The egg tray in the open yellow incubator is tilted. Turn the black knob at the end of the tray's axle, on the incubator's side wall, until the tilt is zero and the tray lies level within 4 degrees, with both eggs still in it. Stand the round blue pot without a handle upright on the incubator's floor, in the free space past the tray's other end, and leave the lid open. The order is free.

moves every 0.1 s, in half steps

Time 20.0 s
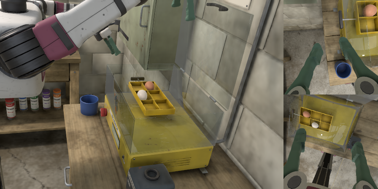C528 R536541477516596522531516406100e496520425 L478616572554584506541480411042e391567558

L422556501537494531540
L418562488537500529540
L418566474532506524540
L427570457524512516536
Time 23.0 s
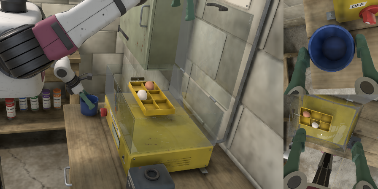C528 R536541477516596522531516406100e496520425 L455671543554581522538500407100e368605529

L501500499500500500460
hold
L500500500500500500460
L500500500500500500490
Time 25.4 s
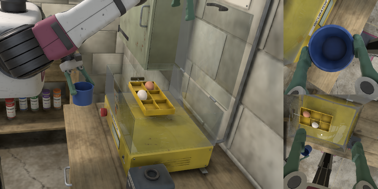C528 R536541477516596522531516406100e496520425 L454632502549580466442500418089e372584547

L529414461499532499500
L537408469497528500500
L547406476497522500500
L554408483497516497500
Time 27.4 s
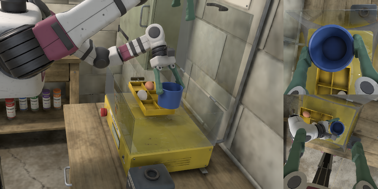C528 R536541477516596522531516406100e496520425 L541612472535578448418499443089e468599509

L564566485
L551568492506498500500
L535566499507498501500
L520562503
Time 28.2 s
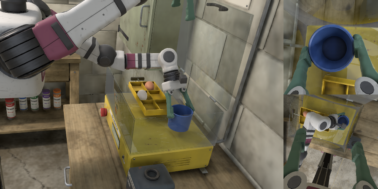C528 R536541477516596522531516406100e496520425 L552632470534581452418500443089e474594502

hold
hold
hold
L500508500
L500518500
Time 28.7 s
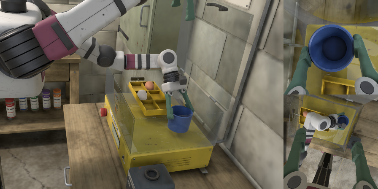C528 R536541477516596522531516406100e496520425 L552634471534581452418500442089e474594502

L501526499
L501532499
L500528500
L499522501
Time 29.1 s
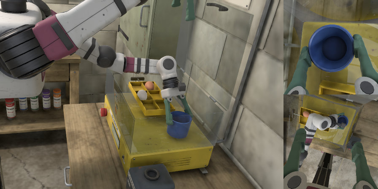C528 R536541477516596522531516406100e496520425 L552640471534581452418500442089e473594501

L500514500
L499508499
hold
hold
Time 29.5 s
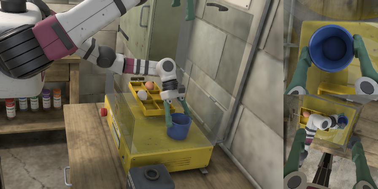C528 R536541477516596522531516406100e496520425 L552642470534581452418500442089e473594501

L500502500501500501510
hold
hold
hold
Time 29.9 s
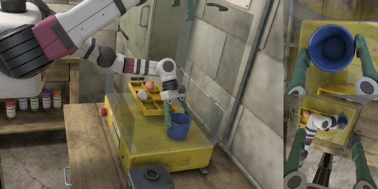C528 R536541477516596522531516406100e496520425 L552642471533582453418500442099e474594501

hold
hold
L499492499
L499480499
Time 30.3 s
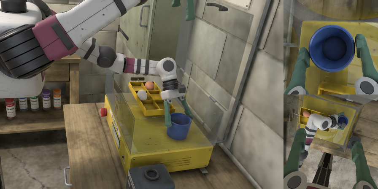C528 R536541477516596522531516406100e496520425 L552641470533582453418500442099e474594501

L499464501
L497448500497500500500
L492432500
L483418500497500497500
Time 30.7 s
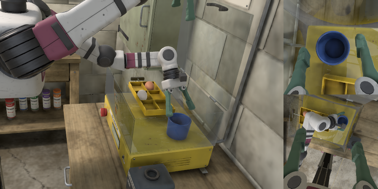C528 R536541477516596522531516406100e496520425 L551628471534581452418500442099e473594502

L467412504494500497500
L448418512493500496500
L432428519494500497500
L422438524496498499500
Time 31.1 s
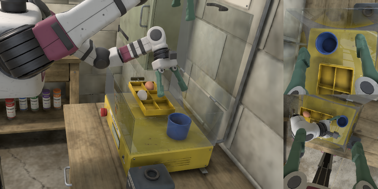C528 R536541477516596522531516406100e496520425 L539610474537578449419501441099e469599508

L419444529
L419450529
L428460526499500501500
L445470521
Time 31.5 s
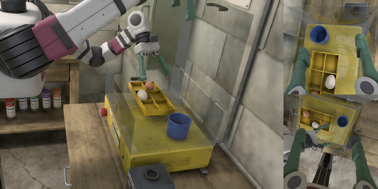C528 R536541477516596522531516406100e496520425 L522600480539577449420501440099e462602517

L467484513
L487494504
hold
hold
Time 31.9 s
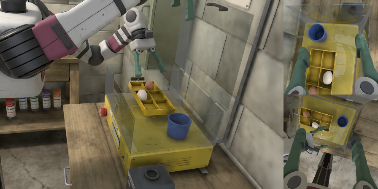C528 R536541477516596522531516406100e496520425 L519599481538577449420500440099e461601520

hold
hold
hold
hold
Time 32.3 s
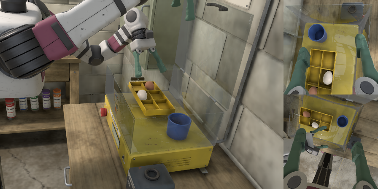C528 R536541477516596522531516406100e496520425 L519599481538577449420500441099e461601520

hold
hold
hold
hold
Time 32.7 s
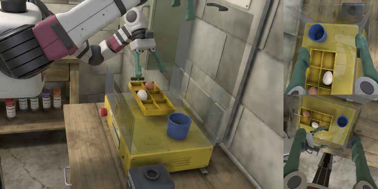C528 R536541477516596522531516406100e496520425 L519599481538577449420500441099e461601520

done
